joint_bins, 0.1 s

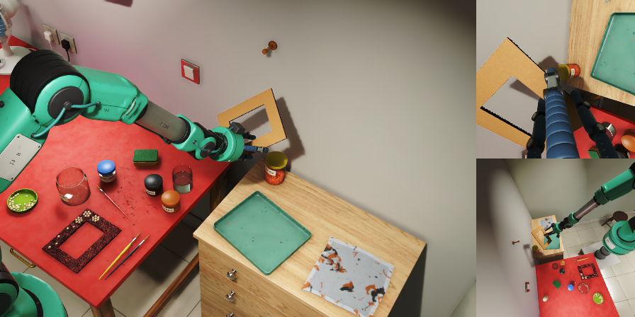R joints 21 9 39 94 -1 -13 36, 831 -301 410, 73 -27 -63, -63 -64 -45, 55. Torso joints 268. Camera -252 -751 1660, 61 28 -74, 46 -89 3

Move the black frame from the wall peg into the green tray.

130 131 126 127 123 138 141 91 128
